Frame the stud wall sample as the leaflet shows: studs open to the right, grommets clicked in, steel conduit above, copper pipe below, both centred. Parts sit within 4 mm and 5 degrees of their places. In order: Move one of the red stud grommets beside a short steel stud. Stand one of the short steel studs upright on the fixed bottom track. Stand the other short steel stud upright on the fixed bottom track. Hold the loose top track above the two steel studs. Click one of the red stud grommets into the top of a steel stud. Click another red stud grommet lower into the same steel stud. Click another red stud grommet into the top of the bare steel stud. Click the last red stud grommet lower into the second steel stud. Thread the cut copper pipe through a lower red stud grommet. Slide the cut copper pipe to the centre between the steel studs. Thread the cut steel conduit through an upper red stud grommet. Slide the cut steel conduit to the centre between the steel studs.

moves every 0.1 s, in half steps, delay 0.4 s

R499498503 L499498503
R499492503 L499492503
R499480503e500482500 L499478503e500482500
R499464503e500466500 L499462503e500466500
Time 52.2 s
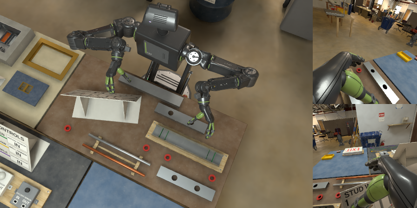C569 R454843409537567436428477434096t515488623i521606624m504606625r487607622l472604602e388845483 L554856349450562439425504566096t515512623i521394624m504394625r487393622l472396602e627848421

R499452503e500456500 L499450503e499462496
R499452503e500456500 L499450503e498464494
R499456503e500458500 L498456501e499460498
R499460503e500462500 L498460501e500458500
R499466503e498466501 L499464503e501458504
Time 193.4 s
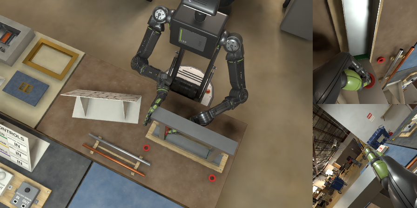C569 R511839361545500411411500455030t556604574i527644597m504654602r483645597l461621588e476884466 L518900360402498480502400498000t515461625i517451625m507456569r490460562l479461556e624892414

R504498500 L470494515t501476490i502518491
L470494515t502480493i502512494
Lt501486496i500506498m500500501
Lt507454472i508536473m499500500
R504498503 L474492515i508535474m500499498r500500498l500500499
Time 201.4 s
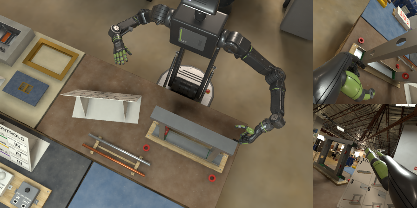C569 R460878465540559429498424435030t556604574i527644597m504654602r483645597l461621588e485898565 L610880349411534530509448585039t515490624i515416625m506456575r490460566l478461559e672864429

L502502496 B504552469
B504556467
B504556466
B504556466
B504553468
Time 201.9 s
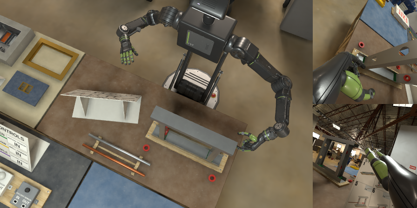C569 R472878464535559427493424436030t556604574i527644597m504654602r483645597l461621588e504898561 L613880338413534536514448584039t515490624i515416625m506456575r490460566l478461559e680865413

B504546472
B503538476
B502530481
B501520488
hold
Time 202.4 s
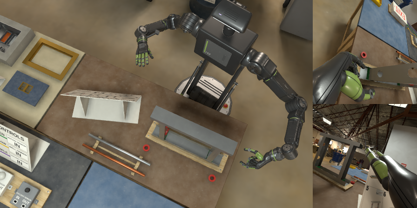C569 R496877458524559423484424437030t556604574i527644597m504654602r483645597l461621588e542898550 L618881314419534548526447581039t515490624i515416625m506456575r490460566l478461559e695864377

hold
hold
hold
hold
hold
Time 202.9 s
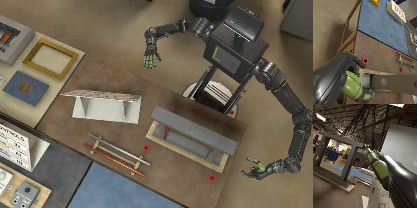C569 R503877455520559422481424438030t556604574i527644597m504654602r483645597l461621588e552898546 L618881305422534552530447580039t515490624i515416625m506456575r490460566l478461559e698864367

hold
hold
hold
L493502501497502500500
L486510496493506498500
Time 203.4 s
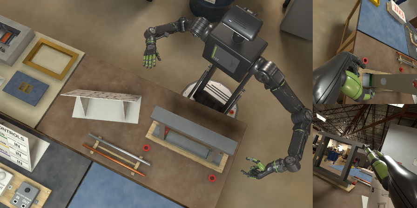C569 R503877456520559422481424438030t556604574i527644597m504654602r483645597l461621588e552898546 L618880306422534552530447580039t515490624i515416625m506456575r490460566l478461559e698864367

L476520492485510498500
L465528488479512497500
L455534486475516496500
L450538486470518497500
L447542486469520495500
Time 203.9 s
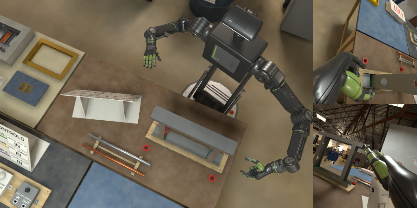C569 R503878456520559422481424438030t556604574i527644597m504654602r483645597l461621588e552898546 L616882305424537553532451581039t515490624i515416625m506456575r490460566l478461559e695866366

L448542487469520495500
L448542487469520495500
L450544486469518495500
L450542486469518495500
L450540489469518495500
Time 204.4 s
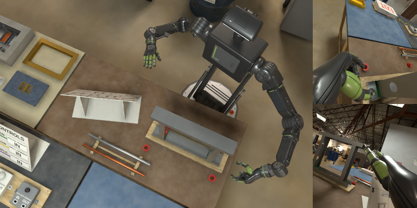C569 R502878456520559422481424438030t556604574i527644597m504654602r483645597l461621588e552898546 L603894302435554554546471584039t515490624i515416625m506456575r490460566l478461559e682873361

L452538489472518496500
L461532489476514497500
L473520494483510499500
L485512498489506499500
L494504500
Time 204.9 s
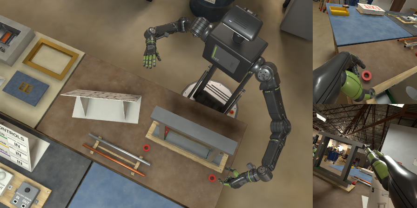C569 R502878456520559422481424438030t556604574i527644597m504654602r483645597l461621588e552898546 L589907298448571547561492579039t515490624i515416625m506456575r490460566l478461559e667878357

hold
hold
hold
hold
L503498500
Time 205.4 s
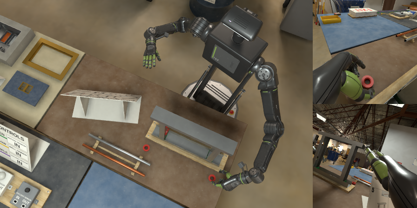C569 R502878456520559422481424438030t556604574i527644597m504654602r483645597l461621588e552898546 L584912297452577543567500575039t515490624i515416625m506456575r490460566l478461559e663880357

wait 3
L496504501
L493514501500502497500
L487530501
L482542500500502497500
L484544501
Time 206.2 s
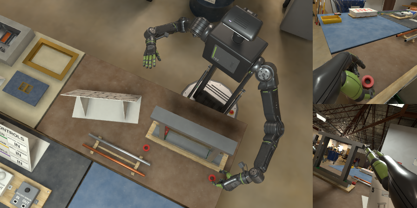C569 R502878456520559422481424438030t556604574i527644597m504654602r483645597l461621588e552898546 L584912296452577543566500575039t515490624i515416625m506456575r490460566l478461559e663880357

L490536498499500499500
L497524500
L500512500
L501504501
hold
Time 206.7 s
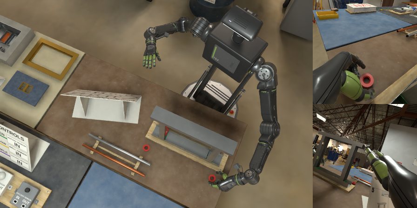C569 R502878456520559422481424438030t556604574i527644597m504654602r483645597l461621588e552898546 L580922296454578544568498574039t515490624i515416625m506456575r490460566l478461559e657882357

hold
hold
Lt500495500i500505500
hold
Lt500495500i500505500
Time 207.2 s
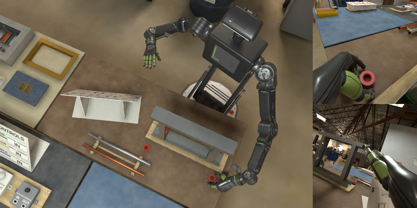C569 R502878456520559422481424438030t556604574i527644597m504654602r483645597l461621588e552898546 L580925296455578543568499574039t515490624i515416625m506456575r490460566l478461559e656882358

Lt500496500i500505500
Lt500496500i500505500
Li500505500
Lt500496500i500505500
Li500505500
Lt500496500
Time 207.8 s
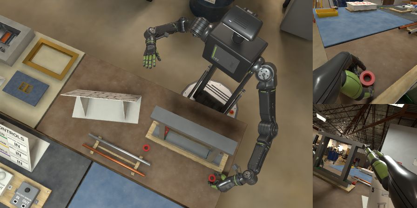C569 R502878456520559422481424438030t556604574i527644597m504654602r483645597l461621588e552898546 L580925296455578543568499574028t515483624i515424625m506456575r490460566l478461559e656882358

Lt500499500i500502500
Lt501494499i501506499m500500498r500500498l501500499
Lt501490499i501510498m500500497r500500497l501500497
Lt501489498i501511497m500500497
Lt501488498i501512497m500500497r500500497
Li501512498m500500497r500500497l500500498
Lm500500497l501500498
Lm500500497r500500497l501499498
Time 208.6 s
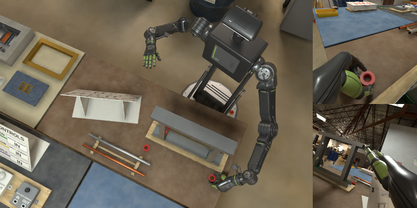C569 R502878456520559422481424438030t556604574i527644597m504654602r483645597l461621588e552898546 L580925296455578543568499574023t515480624i515429625m506456572r490460564l479461558e656882358

R500496497500500497500 L501492501m500500497r500500497l500499498
R499492487500500494500 L501480501
R496482469501500489500 L503462503503498500500m500500497r500499497l500500498
R493472450501502480500 L507442505504496502500
R490464431501502475500 L518424508510494505500m500500497l500499498
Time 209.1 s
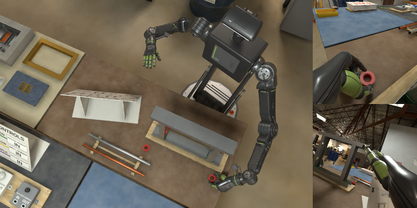C569 R502878456520559422481424438030t556604574i527644597m504654602r483645597l461621588e552898546 L580925296455578543568499574022t515480624i515429625m506456568r491460561l479461555e656882358

R489456419502502469500 L532414514518488511500
R489452410502504466500 L539410519525484515500t500488498m500499498r499499499e562482506
R489450407502504466500e398444482 L540408521527482516500
R488450409501504465500e397436472 L543406521527482516500
R488450409501504465500 L541406522527482516500r500498499l500499500
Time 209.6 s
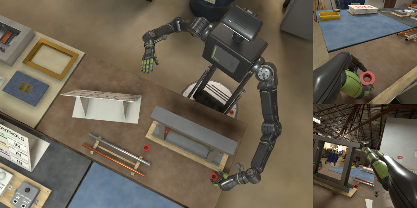C569 R500871442530555422467429437030t556604574i527644597m504654602r483645597l461621588e535893544 L583910297450574545564496577022t515480624i515429625m506456564r491459557l479459552e665879357

R488452409501504465500 L541408522527482516500
R486452410501504465500e433470426 L541410522527482516500
R489454413501506465500e452496411 L537420523527482516500
R493458415500506465500 L530432524527484516500
R496464420499508466500 L521448527527484516500
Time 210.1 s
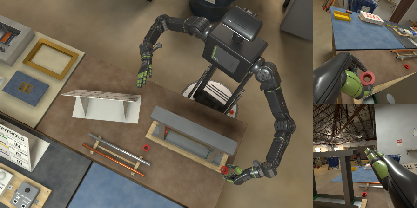C569 R498859419544546423447444436030t556604574i527644597m504654602r483645597l461621588e513879538 L592886302433555550552486584023t514480624i515429625m506455562r490458556l478459551e678875359

R498468423496510466500 L515464529529484517500
R502474428496512466500 L510482532527486518500
R506478432493514466500 L502496533527486518500
R506482435493514466500 L498506534529486517500
R508482437495514467500 L498510534529486517500
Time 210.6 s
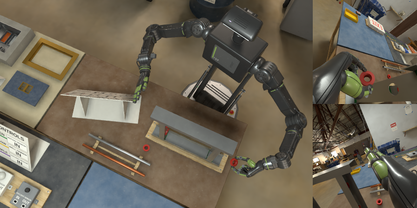C569 R496847395554530421429466439030t556604574i527644597m504654602r483645597l461621588e500877514 L600866307418531548539470587023t514480624i515429625m506455562r490457556l478458551e692869364

R510484442495514470500 L497510532527486518500
R518486449496512474500 L495512534527486518500
R525490459497508481500 L495512537529486517500
R533492471498504491500 L495510537529486517500
R532496482499502496500 L495508537527486518500
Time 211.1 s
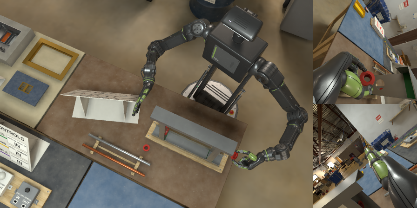C569 R497841375551509414415488449030t556604574i527644597m504654602r483645597l461621588e504886489 L601864315408504540533453582023t514480624i515429625m506455562r490457556l478458551e697876374

R525498491 L495510537527486518500
R513498496 L490510533525488515500
R506498500 L483506532522490513500
L477502526515492508500
L474498518
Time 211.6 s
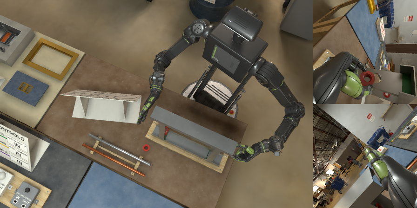C569 R504839364546500411411500454030t556604574i527644597m504654602r483645597l461621588e514892473 L600867324405477522532436570023t514480624i515429625m506455562r490457556l478458551e700886389

L481496512e503490489
L493496507
L498498504
hold
Lt502488498
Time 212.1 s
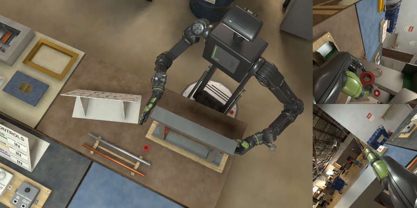C569 R505839363546500411411500454030t556604574i527644597m504654602r483645597l461621588e514892472 L595868330406467511532429563023t514480624i515429625m506455562r490457556l478458551e701887391

hold
hold
R500498506 L498498504
hold
hold
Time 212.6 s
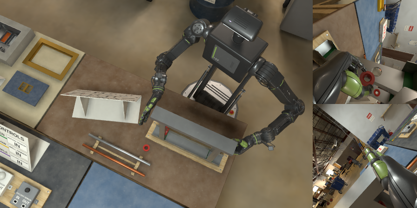C569 R506839363546500411411500454030t556604574i527644597m504654602r483645597l461621588e514892472 L594868330406467511532429563023t514480624i515429625m506455562r490457556l478458551e701886390

L500496503
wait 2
R503496503 L499496499
R504496502 L496496496500498500500
R507498502 L492496488
R510498499 L491492481500498500500
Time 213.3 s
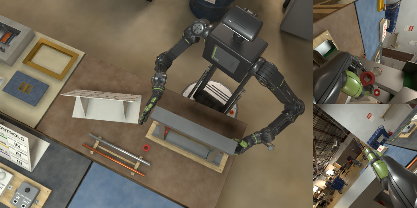C569 R505839363546500411411500454030t556604574i527644597m504654602r483645597l461621588e514892472 L594868330406467511532429563023t515480624i515429625m506455562r490457556l478458551e701886390

R514498498 L490490482501498499500
R514498498501500501500 L489492485501498499500
R513498499 L489492488
R511496501 L490492492
R508498500 L493494495
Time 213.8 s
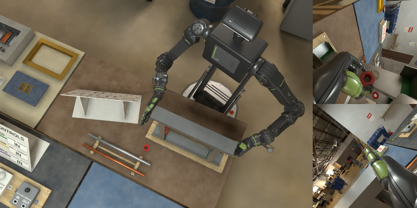C569 R507839363546500411411500454030t556604574i527644597m504654602r483645597l461621588e515893471 L592867326406467510532429563023t515480624i515429625m506455562r490457556l478458551e700885387

R504498502 L496496498
R503498503 L494492500
L493490501
L493492501
L493494501
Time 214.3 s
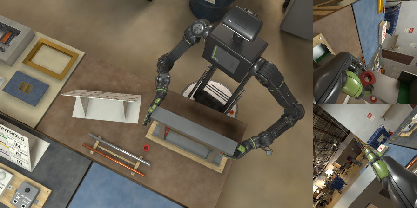C569 R510839362546500411411500454030t556604574i527644597m504654602r483645597l461621588e516893469 L590866323406467509531429563023t515480624i515429625m506455562r490457556l478458551e698884383

L494494503
L496494501
L496494501500498500500
L496494501500496503500
L497496503504492507500
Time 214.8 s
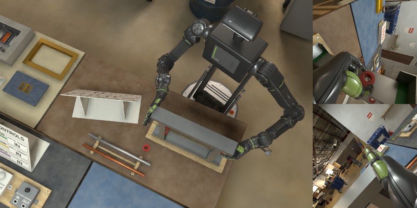C569 R511839362546501411411500454030t556604574i527644597m504654602r483645597l461621588e517893469 L588865323406467509531429563023t515480624i515429625m506455562r490457556l478458551e697883381

L497498505507488510500
L497500508506486513500
L498502510505486514500
L498502510504488510500
L498500510504492507500
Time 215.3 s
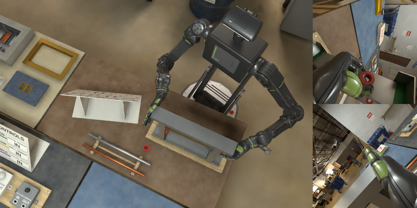C569 R511839362546501411411500454030t556604574i527644597m504654602r483645597l461621588e517893469 L587864322407463503530428563023t515480624i515429625m506455562r490457556l478458551e697885382

L498500507
L497500505t500489498
hold
hold
hold
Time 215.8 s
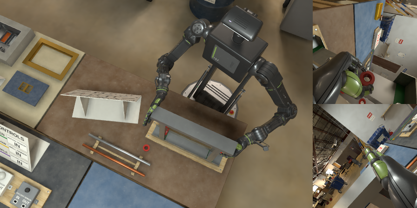C569 R511839362546501411411500454030t556604574i527644597m504654602r483645597l461621588e517893469 L587865324411455493531429563023t515480624i515429626m506455562r490457556l478458551e693892387

L500498503t499491498i501509498
Lt500497500i501503500
Lt500501500i500499500
Lt500503500i500497500
L500496503t500505500i500495500
Lt500507500i500491500m500501505r500502504l501502503
Lt500507500i500493500m500501506l500501503
Lt499506500i500496500m500499507r500502507l500501504
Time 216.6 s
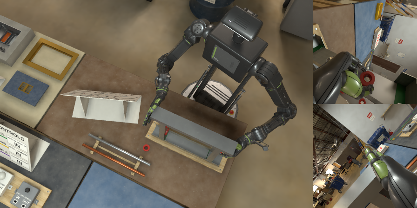C569 R511839362546501411411500454030t556604574i527644597m504654602r483645597l461621588e517893469 L587865324411455493531429563024t515481624i515428626m506455562r490457556l478458551e693893388

Lt499506500i500498500m500500506r500500504l500501502
L503498503t499505500m500500505r500500503l501502504
L506498500m500501504r500500502
L511496498t500499500r500500502l501501503
L516496494t500496500r500500502l500500502
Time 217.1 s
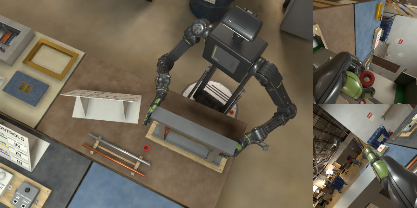C569 R511839362546501411411500454030t556604574i527644597m504654602r483645597l461621588e517893469 L586865324411455493531429563036t516488624i515420626m506456568r490459560l478459554e693893388

L512498495t500495500m500500501r500500502
L506496497
Lr500501501
hold
L500498503
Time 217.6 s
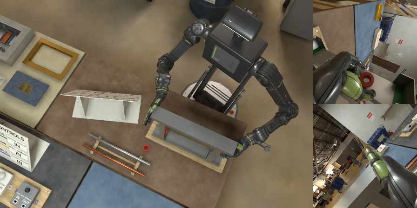C569 R511839362546501411411500454030t556604574i527644597m504654602r483645597l461621588e517893469 L589865323411455493531429563039t515491624i515419626m506456574r490459564l479461559e695891388

hold
Lt500496500i500505500
hold
Lt500496500
Lt500496500i500506500
Lt500496500i500506500
Lt500496500i500506500
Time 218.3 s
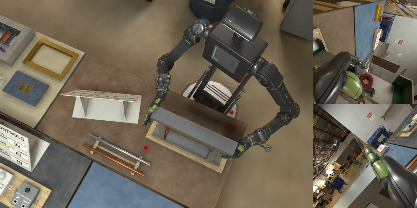C569 R511839362546501411411500454030t556604574i527644597m504654602r483645597l461621588e517893469 L590865322411455493531429563035t515487624i515419626m506456574r490460566l479461559e696890388

Lt500496500i500507500
Lt500496500i500506500
Lt500496500i500507500
Lt500496500i500507500
Lt500496500i500507500
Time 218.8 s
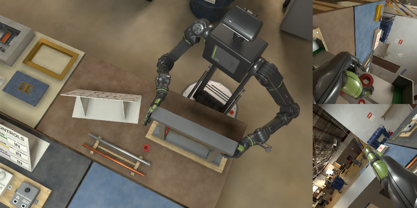C569 R511839362546501411411500454030t556604574i527644597m504654602r483645597l461621588e517893469 L590865322411455493531429563023t515481624i515429626m506456574r490460566l479461559e696890388

Lt500495500i501507500
Lt500495500i501507500
Lt500495500i501507500
Lt500495500i501507499
Lt500495500
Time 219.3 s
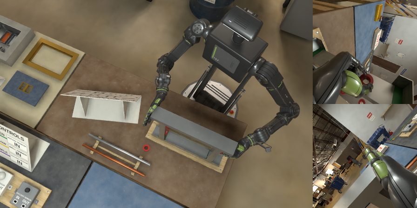C569 R511839362546501411411500454030t556604574i527644597m504654602r483645597l461621588e517893469 L590865322411455493531429563012t515475624i515439626m506456574r490460566l479461559e696890388

Lt500495500
Lt500495500i500501500
Lt500495500
Lt500495500
Lt500495500
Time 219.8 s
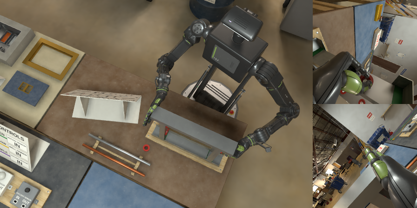C569 R511839362546501411411500454030t556604574i527644597m504654602r483645597l461621588e517893469 L590865322411455493531429563001t515468624i517449625m506456574r490460566l479461559e696890388

Lt500494500
Lt500495498i501505498
L493498507t502481492i504519492m500500498r500500498l500500499
R503498503 L485498511t501488495i502513495m500500497r500500497l501499497
L485496511t500496499i501504499m500500497
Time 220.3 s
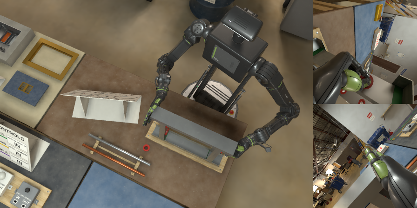C569 R511839362546501411411500454030t556604574i527644597m504654602r483645597l461621588e517893469 L590865322411455493531429563000t515462625i517449626m506456574r490460566l479461559e696890388

R504498502 L488498511m500500497r500500497
R506496500 L488498511t501490496i502511496m500500497r500500497l500500498
R509496498 L485498511t503473487i505527486m500500497l500500498
R511498498 L482496513499500499500t505460476i509539473m500500497r500499498l500500498
R513498496 L479496516t505459475i509540472m500500497r500499497l500499498
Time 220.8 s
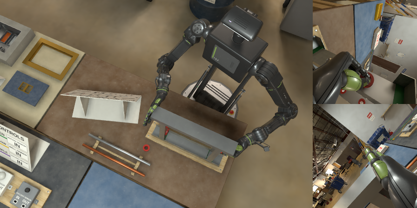C569 R511839362546501411411500454030t556604574i527644597m504654602r483645597l461621588e517893469 L587865323411455493531429563000t515459624i517449625m506456572r490460563l479460557e693892388

R514498495 L478496517m500500497l500499498
R516498494 L478494517m500500497r500499497l500499498
L476494519m500500497l500499498
R519498494 L475494520m500499498r499499498
Lm500499498r499499499
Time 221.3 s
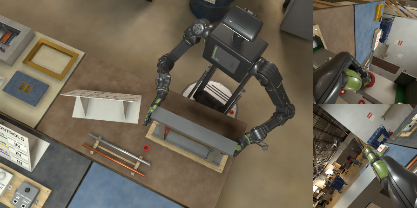C569 R511839361546500411411500454030t556604574i527644597m504654602r483645597l461621588e517893469 L586865324411455491530429563000t518459624i517451625m506456567r490459560l479460554e691895389

L476494519
R514500495 L482494516r500499499
R512500495 L488494514
R509498498 L495494510e510488491
R504498499 L501494504e516482491
